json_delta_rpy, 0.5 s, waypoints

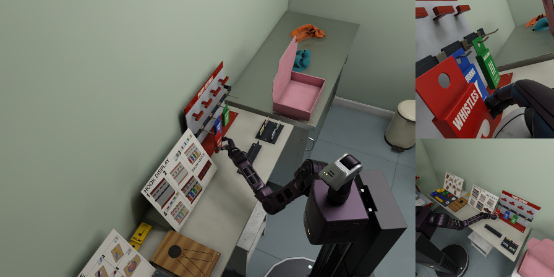R 428 -592 118, 79 -45 -42, -50 -87 0, 51, tips 12 7 105, 20 70 105, 5 70 105, -9 35 47, -18 35 43. Base. Camera 445 608 1527, 2 -66 -75, -100 4 -6

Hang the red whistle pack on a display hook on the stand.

{"arm": {"position": {"x": 19.6, "y": -10.8, "z": 0.0}, "rotation": {"roll": -0.7, "pitch": 0.3, "yaw": 0.9}, "grip": 0.44, "thumb": {"thumb_x": 1.0, "thumb_y": 15.3, "thumb_z": -1.5}, "index": {"index_x": 0.2, "index_y": -7.1, "index_z": -0.9}, "middle": {"middle_x": 0.6, "middle_y": -8.8, "middle_z": -1.8}, "ring": {"ring_x": 0.8, "ring_y": -0.7, "ring_z": 0.5}, "little": {"little_x": 0.6, "little_y": -0.9, "little_z": 0.9}}, "base": {"forward": 0.0, "left": 0.1, "turn_left": 0.0}}
